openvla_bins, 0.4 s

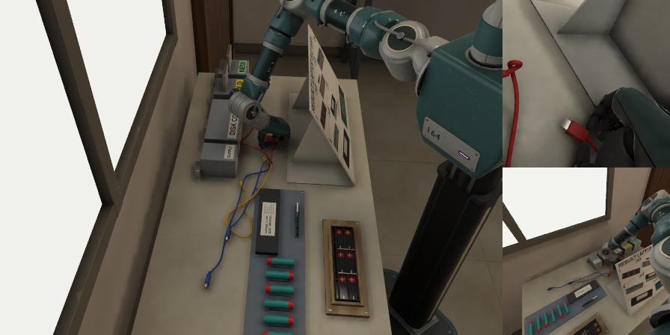R 69 -68 1497, 0 70 71, 90 -31 32, 9, tips 18 30 106, 18 64 108, 6 44 74, -10 40 66, -21 39 59. Base. Camera 1012, 1 -70 -71

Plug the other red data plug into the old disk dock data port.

128 128 128 128 128 128 5 128 132 128 129 125 128 128 128 128 128 128 128 128 128 128 128 128 128
